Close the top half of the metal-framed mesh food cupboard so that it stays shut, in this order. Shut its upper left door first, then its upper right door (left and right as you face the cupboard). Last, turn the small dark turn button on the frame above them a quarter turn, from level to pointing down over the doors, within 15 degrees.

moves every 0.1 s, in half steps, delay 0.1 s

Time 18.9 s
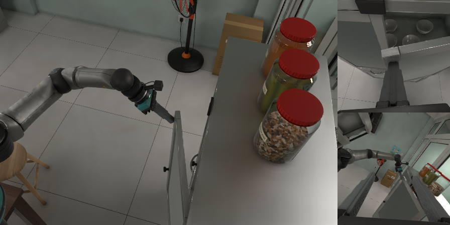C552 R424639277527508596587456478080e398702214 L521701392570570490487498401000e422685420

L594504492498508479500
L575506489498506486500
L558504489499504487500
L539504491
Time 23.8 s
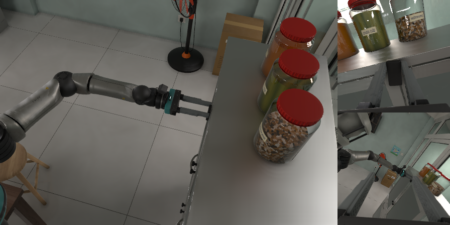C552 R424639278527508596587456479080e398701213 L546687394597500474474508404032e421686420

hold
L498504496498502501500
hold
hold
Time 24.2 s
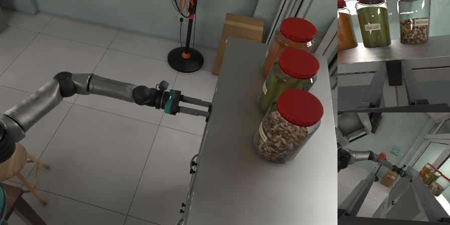C552 R424639277527508596587456479080e398701213 L546687394597500474474501403032e421686420

L499498498500500500500
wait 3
L499500498500500500528
hold
L498502501498500501500
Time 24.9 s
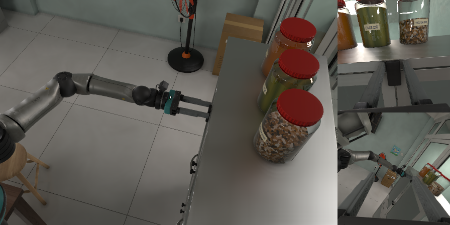C552 R424639277527508596587456479080e398701213 L546687393597500474474501403047e421686420

L501504502
hold
L500500500
L497500499
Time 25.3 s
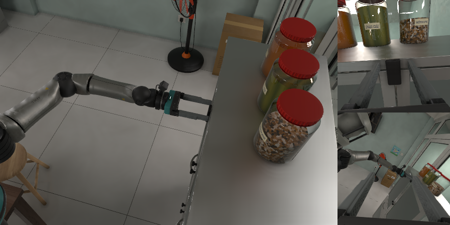C552 R424639277527508596587456479080e398701213 L546688393597500474474500403060e421686420

L489500505
L476500510501502502500
L454500514503502512500
L437496515506500521500
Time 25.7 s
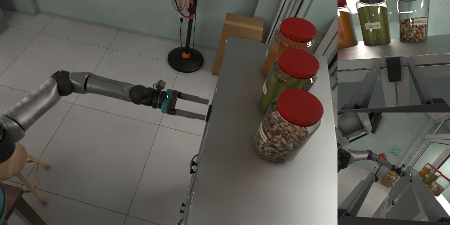C552 R424639277527508596587456479080e398701214 L541688395596504473473500404060e416686423

L425498513509500529500
L422498510508500531500
L432500504508502529500
L451502501506502521500
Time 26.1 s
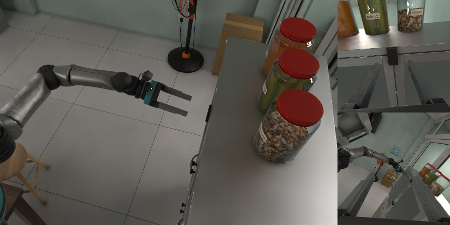C552 R424639277527508596587456479080e398701214 L525687398593525475474500403060e404686428

L471502499503502514500
hold
hold
hold
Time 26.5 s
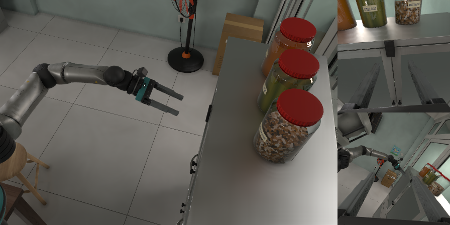C552 R424639277527508596587456479080e398701214 L521688398592531475473500404060e402686429

L500500500
hold
hold
hold
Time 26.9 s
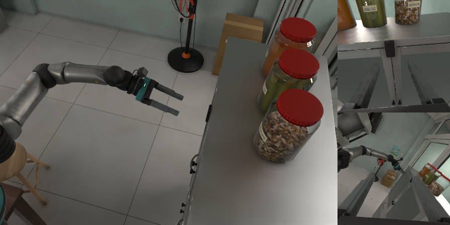C552 R424639277527508596587456479080e398701213 L521688398592531474473500404060e402686429

hold
hold
hold
hold
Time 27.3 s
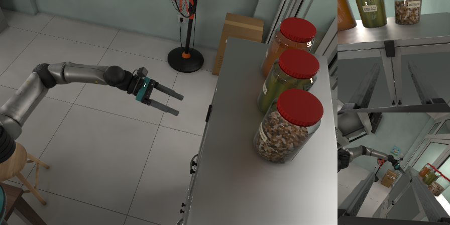C552 R424639277527508596587456479080e398701213 L521688398592531474473500404060e402686429

done
